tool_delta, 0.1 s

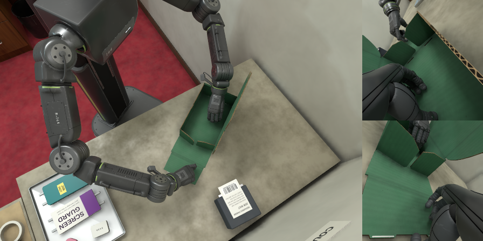R 42 948 178, 12 99 8, 84 -14 53, 31, tips 13 9 91, 13 69 91, 5 37 62, -8 34 55, -18 33 50. L 162 934 439, 13 99 -5, 29 1 96, 39, tips 12 -14 105, 17 -65 105, 3 -66 105, -11 -66 102, -23 -68 91. Base. Camera 950, 2 92 40, 100 -3 0

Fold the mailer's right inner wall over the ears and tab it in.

R501504495500500500499t500500500i500500500m500500500r500500500l500500500 L501501509499500500507t503503500i501492501m500500500r500501500 B500500500
